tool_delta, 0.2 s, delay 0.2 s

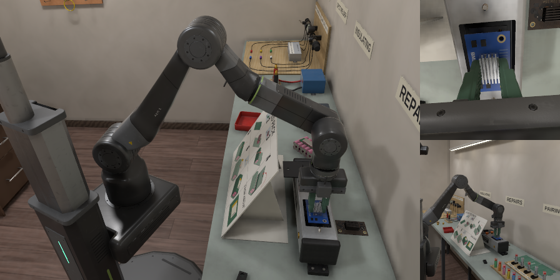R 249 670 643, 0 100 0, 99 0 -14, 21. Base. Camera 787, -4 56 83, 100 6 0

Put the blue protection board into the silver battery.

R500499509500500501480 B500500500
